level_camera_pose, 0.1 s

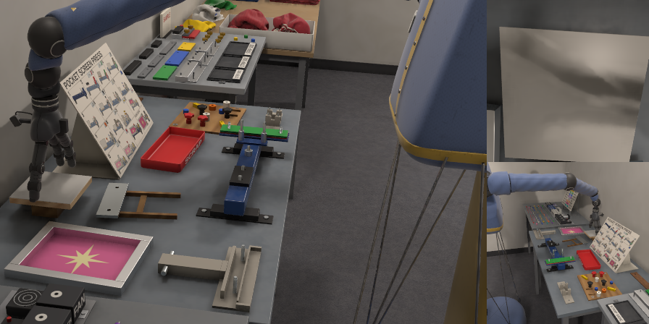R -432 717 1410, 0 100 -1, 13 1 99, 152, tips 0 -98 173, 15 96 175, -15 96 175. Base. Camera 801, 2 42 91, 100 -5 0
R392679603500600499513501599152t500500500i500500500m500500500 B500500500

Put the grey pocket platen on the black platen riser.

hold
